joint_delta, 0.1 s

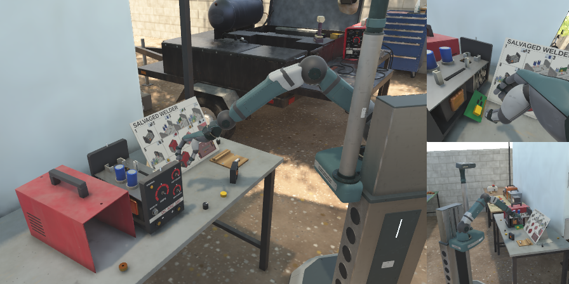R joints -75 43 86 1 43, 215 711 153, -31 42 -85, 74 67 6, 39, tips 15 19 124, 21 73 125, 4 74 125. Torso joints 568. Base. Camera -936 750 816, 88 -12 -46, -15 -99 -2

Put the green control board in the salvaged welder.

R499500500500500501t500500500i500501500m500501500 B551502538
